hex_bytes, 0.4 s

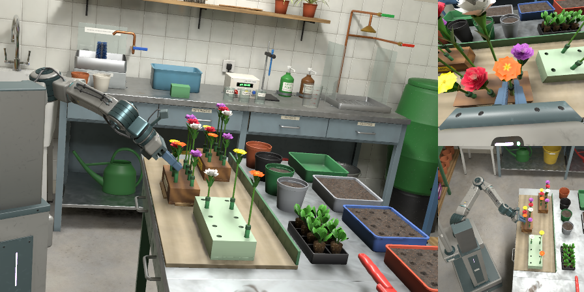R -60 519 1567, 76 64 15, 20 0 -98, 12. Base. Camera 637, 4 27 96, 99 -13 0

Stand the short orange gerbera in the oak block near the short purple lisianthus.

73D8098A1800800800E5D800800800
